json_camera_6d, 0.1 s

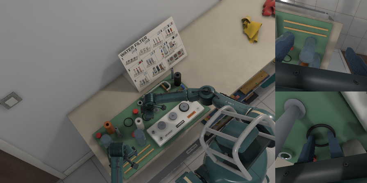R 57 147 1678, -5 48 88, 15 87 -47, 27. L -58 341 1336, 14 47 87, -78 59 -20, 110. Base. Camera 2393, -13 -46 -88
{"right": {"position": [0.057, 0.147, 1.678], "rotation": [0.988, -0.106, 0.115, 0.148, 0.870, -0.470], "gripper": 0.027}, "left": {"position": [-0.058, 0.341, 1.336], "rotation": [0.608, 0.655, -0.449, -0.782, 0.592, -0.197], "gripper": 0.110}, "base": [0.000, 0.000, 0.000]}

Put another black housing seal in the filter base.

{"right": {"position": [0.059, 0.138, 1.655], "rotation": [0.993, -0.068, 0.095, 0.105, 0.878, -0.468], "gripper": 0.030}, "left": {"position": [-0.058, 0.341, 1.336], "rotation": [0.608, 0.655, -0.449, -0.782, 0.592, -0.197], "gripper": 0.110}, "base": [0.000, 0.000, 0.000]}
